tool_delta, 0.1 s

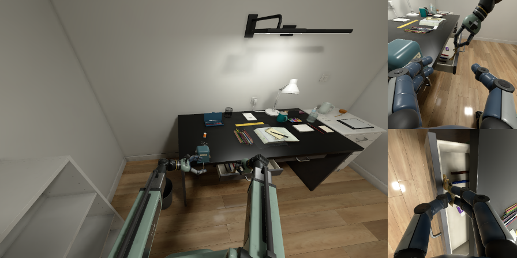R 308 766 568, -20 87 46, -7 -48 88, 0, tips 0 -7 146, 12 5 148, -12 6 147. L 51 677 529, 92 31 25, 26 0 -96, 74, tips 0 46 146, 12 -45 147, -12 -45 146. Camera 1535, 0 60 80, 100 0 0

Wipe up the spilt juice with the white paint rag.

R500476504493498499500t500512494i500490495m500491496 L500500500500500500501t500500500i500500500m500500500
